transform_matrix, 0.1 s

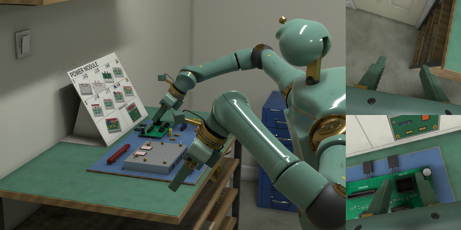R 617 -595 49, 56 -16 -81, -27 -96 0, 42. L 515 346 184, 53 -11 -84, -21 -98 0, 60. Camera 491 1568 702, 3 -96 -29, -100 -3 1
right matrix: 0.780 -0.273 0.563 0.617 -0.221 -0.962 -0.160 -0.595 0.586 0.000 -0.811 0.049; gripper: 0.042
left matrix: 0.818 -0.214 0.533 0.515 -0.182 -0.977 -0.114 0.346 0.545 -0.004 -0.838 0.184; gripper: 0.060

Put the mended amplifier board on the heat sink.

right matrix: 0.780 -0.274 0.563 0.617 -0.222 -0.962 -0.160 -0.594 0.585 0.000 -0.811 0.038
left matrix: 0.818 -0.214 0.534 0.515 -0.182 -0.977 -0.114 0.346 0.546 -0.004 -0.838 0.184
